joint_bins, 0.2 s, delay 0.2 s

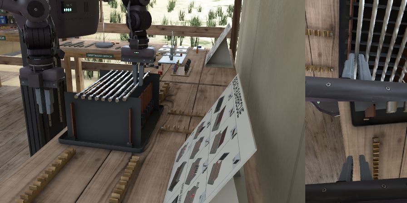R joints 112 76 -129 137 -74 -9 34, 305 -280 142, 0 0 -100, 92 40 0, 12. L joints 108 17 -115 111 -66 9 -64, 396 31 169, 0 0 -100, -91 -40 0, 7. Torso joints 783. Base. Camera 1006 -745 457, -54 77 -34, 81 58 2

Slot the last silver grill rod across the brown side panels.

128 128 128 128 128 128 128 28 127 128 128 127 128 128 127 40 128 128 128 128
